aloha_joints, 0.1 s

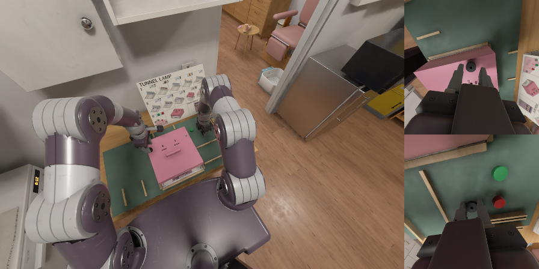R joints 13 47 34 76 -1 23 -101, 468 -282 32, 0 -1 -100, 100 -1 0, 26. L joints -21 32 19 96 -1 33 87, 443 44 165, 0 1 -100, 90 -43 0, 38. Torso joints 837. Base. Camera 6 -33 830, 48 -25 -84, -45 -89 0
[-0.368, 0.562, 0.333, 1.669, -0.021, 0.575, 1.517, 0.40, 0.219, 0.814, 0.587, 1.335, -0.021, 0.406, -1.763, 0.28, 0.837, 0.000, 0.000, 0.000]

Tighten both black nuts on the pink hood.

[-0.363, 0.570, 0.338, 1.668, -0.006, 0.565, 1.499, 0.40, 0.214, 0.784, 0.586, 1.355, -0.022, 0.417, -1.758, 0.01, 0.837, 0.000, 0.000, 0.000]
